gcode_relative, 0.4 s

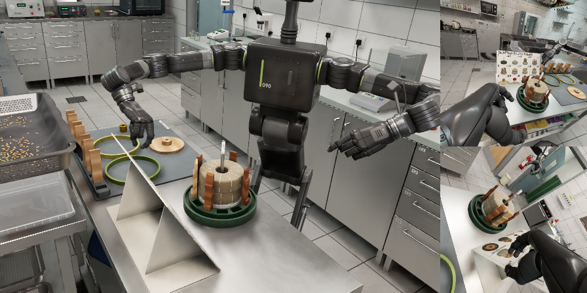R 576 -282 205, 26 5 -97, 2 100 6, 22, tips 15 28 124, 24 65 125, 6 66 125, -10 39 64, -22 39 59. L 431 317 293, -35 -62 -70, -87 49 0, 43, tips 15 -7 124, 15 -86 125, 6 -44 74, -10 -40 66, -22 -39 59. Base. Camera 1427 405 741, -81 -38 -45, -45 89 5

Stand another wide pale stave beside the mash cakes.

T1 G91 G1 X26.1 Y-104.8 Z-10.6 A0.3 B3.3 C-20.2 S22.2
T1 M100 (ring) 0.2 1.1 0.9
T2 G91 G1 X0.0 Y0.0 Z0.0 A0.0 B0.0 C0.0 S42.7
